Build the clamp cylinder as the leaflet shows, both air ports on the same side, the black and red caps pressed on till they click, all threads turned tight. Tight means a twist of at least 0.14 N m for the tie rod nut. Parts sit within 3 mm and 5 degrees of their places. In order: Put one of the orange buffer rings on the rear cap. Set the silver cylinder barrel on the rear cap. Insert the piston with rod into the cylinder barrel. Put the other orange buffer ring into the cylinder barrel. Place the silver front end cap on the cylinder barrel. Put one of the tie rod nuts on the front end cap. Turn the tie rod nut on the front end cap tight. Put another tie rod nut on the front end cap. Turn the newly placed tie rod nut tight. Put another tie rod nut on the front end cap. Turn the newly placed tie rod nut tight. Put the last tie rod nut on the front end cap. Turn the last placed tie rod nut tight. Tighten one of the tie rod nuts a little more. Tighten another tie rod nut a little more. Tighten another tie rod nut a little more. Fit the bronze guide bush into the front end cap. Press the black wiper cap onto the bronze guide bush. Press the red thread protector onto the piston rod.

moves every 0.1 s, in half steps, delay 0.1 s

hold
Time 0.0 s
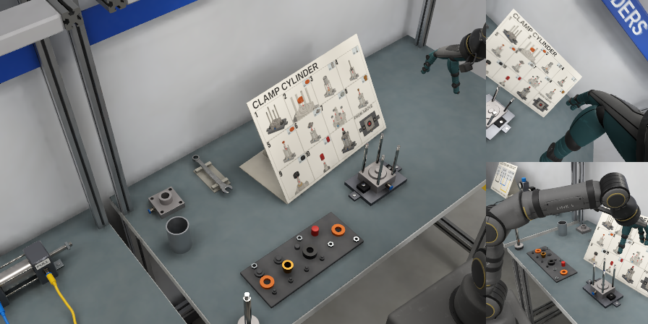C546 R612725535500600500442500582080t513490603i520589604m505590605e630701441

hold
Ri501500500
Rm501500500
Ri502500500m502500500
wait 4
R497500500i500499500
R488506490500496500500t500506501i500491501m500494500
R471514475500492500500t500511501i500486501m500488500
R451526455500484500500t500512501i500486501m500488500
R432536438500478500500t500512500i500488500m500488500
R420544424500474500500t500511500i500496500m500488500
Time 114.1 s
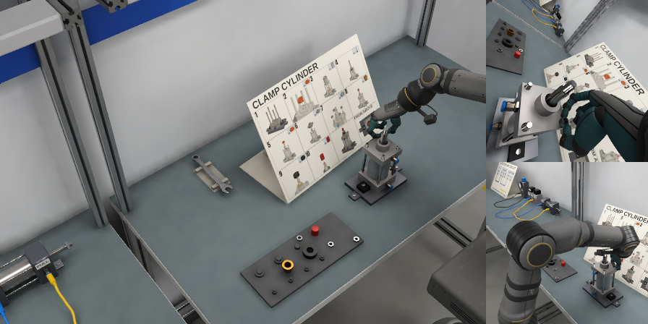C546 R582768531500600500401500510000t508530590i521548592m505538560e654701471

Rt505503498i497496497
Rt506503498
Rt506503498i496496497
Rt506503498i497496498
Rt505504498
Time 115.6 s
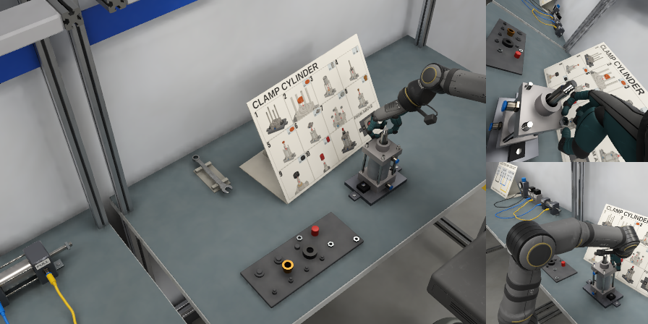C546 R582768531500600500401500510005t506526590i524551592m505538560e654701471

Rt505507499i496493498
Rt505505499
Rt504503499i497496498
Rt504503499
Rt505503498i497496497
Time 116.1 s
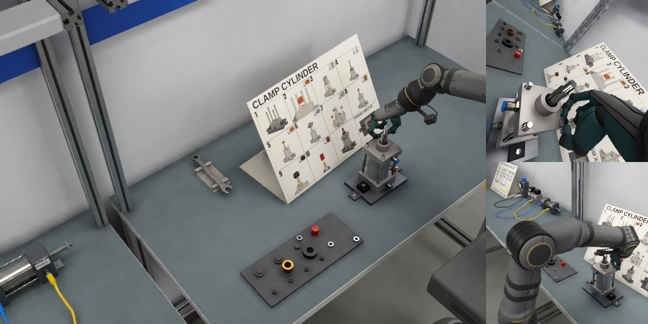C546 R582768531500600500401500510000t509530590i522547592m505538560e654701471

Ri496496498
Rt506503498
Rt506504498i497496498
hold
Rt505505498
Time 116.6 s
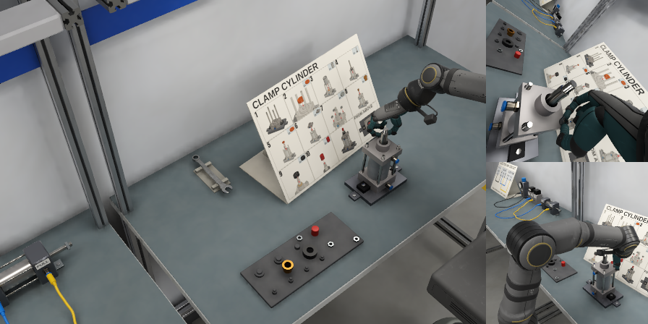C546 R582768531500600500401500510002t513528591i517548592m505538560e654701471

Rt502499499i498502499
Rt502497499i498505499
hold
Rt498498500i502503500
Rt493499500i506500500
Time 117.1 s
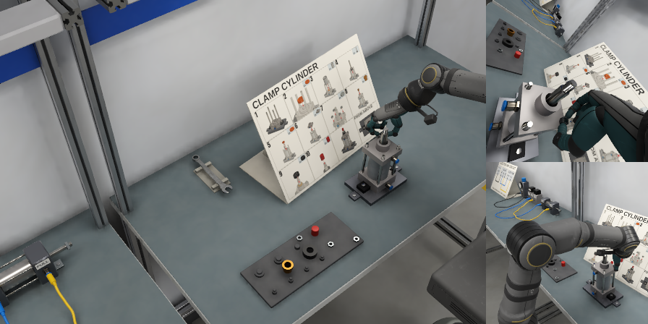C546 R582768531500600500401500510007t516525590i515552591m505538560e654701471

Rt490501500i509498500
Rt491502500i508497500
Rt496504500i503495500
Rt501506500i498494499
Rt505508499i496492498
